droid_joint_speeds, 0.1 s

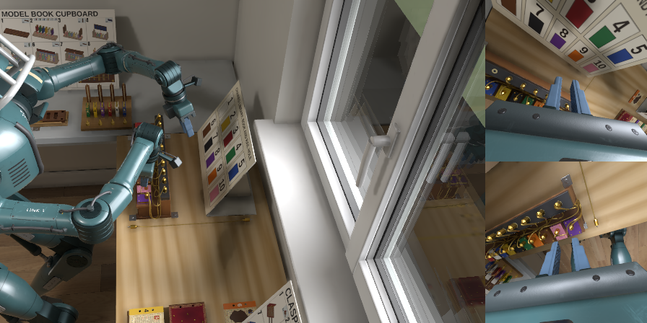R joints 91 6 -87 82 -80 86 -102, 426 81 154, -11 17 -98, -3 -99 -16, 22. L joints 86 46 -67 96 78 -96 -102, 539 230 224, 29 -4 -96, 50 -84 19, 17. Torso joints 294. Base. Camera 633 -1055 1349, 5 72 -69, 100 1 8

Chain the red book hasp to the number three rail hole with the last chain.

[-0.40, 0.29, 0.09, -0.58, 0.74, 0.52, -0.24, 0.80, 0.01, -0.01, -0.22, 0.35, -0.62, 0.18, -0.26, 0.84, 0.000, 0.000, 0.000, 0.00]
